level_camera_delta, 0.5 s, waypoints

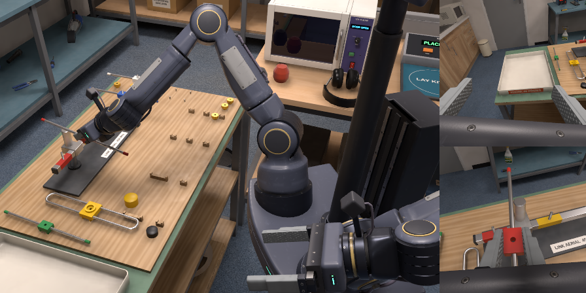R -395 766 1024, -70 58 41, 50 -1 87, 25. L 73 551 419, -93 31 18, 27 27 93, 110. Base. Camera 972, 1 62 78, 100 -1 0

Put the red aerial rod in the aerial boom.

R468530467500477500475 L499500500500500500500 B500500500
